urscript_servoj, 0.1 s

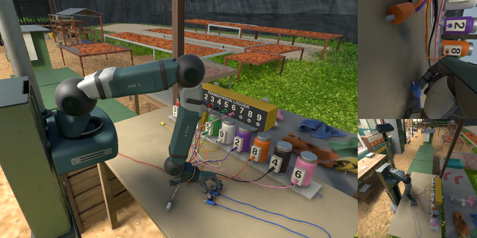R joints 24 72 121 -69 -59, 476 -210 861, 23 -67 -70, 95 32 1, 9, tips 17 29 105, 18 62 106, 6 44 73. Torso joints 820. Base. Camera 5 -672 1540, 46 76 -46, 85 -52 0
servoj([0.4238, 1.2578, 2.1171, -1.2120, -1.0257])
rq_move(231)
set_thumb([0.017, 0.029, 0.105])
set_index([0.018, 0.062, 0.106])
set_middle([0.006, 0.044, 0.073])
set_torso([0.820])
set_base([0.000, 0.000, 0.0000])

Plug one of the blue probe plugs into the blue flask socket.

servoj([0.4220, 1.2595, 2.1144, -1.2137, -1.0242])
rq_move(224)
set_thumb([0.017, 0.028, 0.106])
set_index([0.017, 0.066, 0.108])
set_middle([0.006, 0.044, 0.074])
set_base([0.000, 0.000, 0.0002])
